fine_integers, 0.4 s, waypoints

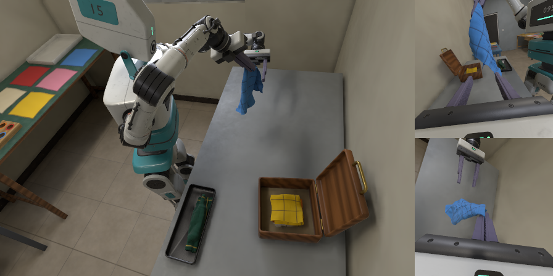R 491 1 461, 58 19 -80, 81 -26 53, 2. L 530 154 280, -21 -95 -22, -97 22 -3, 66. Base. Camera 380 -800 1052, -9 63 -77, 99 -3 -15
49071,103,46063,21523,17523,8713,196,53028,15363,28014,11656,-15023,9742,6629,0,0,0

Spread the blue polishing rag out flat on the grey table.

49061,101,46025,21509,17536,8706,0,52652,13168,25712,11170,-13793,10263,6229,-1,-1,1
